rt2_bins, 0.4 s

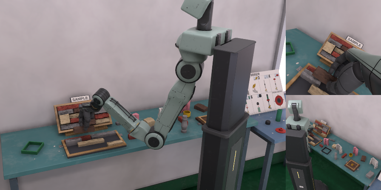R 623 147 917, 11 13 -99, 89 -46 4, 22, tips 20 35 148, 31 76 150, 9 77 149, -14 51 67. Base. Camera -587 1273 1802, 54 -74 -39, -80 -59 2

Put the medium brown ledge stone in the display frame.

0 123 99 117 130 178 125 239 128 128 128 128 128 128 128 128 128 128 128 128 128 128 128
